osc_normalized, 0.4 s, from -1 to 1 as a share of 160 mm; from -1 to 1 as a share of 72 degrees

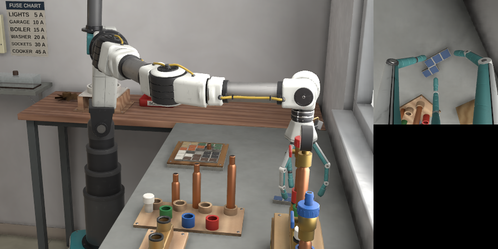R 521 -679 34, 0 0 -100, 6 -100 0, 88, tips 0 -36 200, 54 31 200, -46 27 199. Base. Camera -22 -1926 645, 17 94 -30, 98 -18 0

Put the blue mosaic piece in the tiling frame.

[0.004, 0.004, -0.085, 0.000, 0.000, 0.000, -0.01, 0.000, 0.000, 0.000, 0.000, 0.000, 0.000, 0.000, 0.000, 0.000, 0.000, 0.000, 0.000]
